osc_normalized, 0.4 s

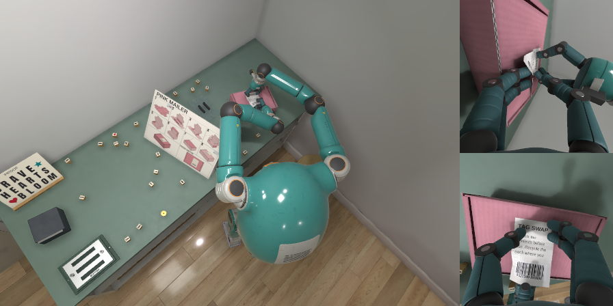R 662 -69 895, 15 0 -99, 31 -95 4, 34, tips 0 -26 145, 12 25 146, -12 25 146. L 576 -72 919, 90 6 -43, 42 11 90, 15, tips 0 16 146, 12 -16 148, -12 -16 147. Base. Camera -178 430 2133, 37 -21 -91, -24 -96 12

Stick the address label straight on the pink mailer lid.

[0.000, 0.000, 0.000, 0.000, 0.000, 0.000, 0.42, 0.000, -0.011, 0.005, 0.000, 0.000, 0.000, 0.000, 0.000, 0.000, -0.026, -0.001, -0.011, 0.000, 0.000, 0.000, 0.77, 0.000, 0.000, 0.000, 0.000, 0.009, -0.002, 0.000, 0.000, 0.000, 0.000, 0.000, 0.000]
